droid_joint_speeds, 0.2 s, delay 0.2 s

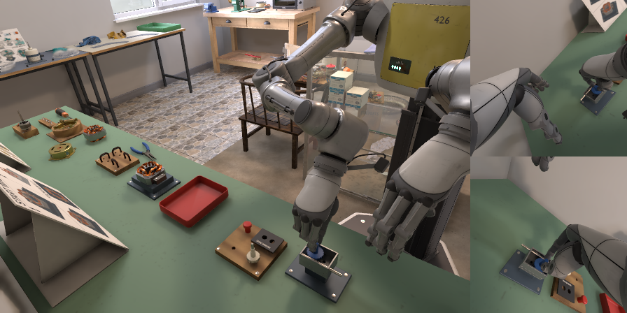R joints 69 13 -59 78 -148 74 -124, 652 159 94, 8 2 -100, 95 31 8, 0, tips 17 39 134, 18 62 135, 7 48 67, -11 46 60. L joints 34 29 -6 125 28 -115 31, 608 292 227, 0 0 -100, -100 0 0, 104, tips 9 10 133, 25 -112 135, 6 -113 135, -11 -113 131. Torso joints 741. Camera 985 457 587, -41 -74 -53, -84 53 -8

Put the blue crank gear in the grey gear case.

[0.00, 0.00, 0.00, 0.00, 0.00, 0.00, 0.00, 1.00, 0.000, 0.000, 0.000, 0.000, 0.000, 0.000, 0.000, 0.000, 0.000, 0.000, 0.000, 0.000, 0.00, 0.00, 0.00, 0.00, 0.00, 0.00, 0.00, 0.00, 0.000, 0.000, 0.000, 0.000, 0.000, 0.000, 0.000, 0.000, 0.000, 0.000, 0.000, 0.000, 0.000]
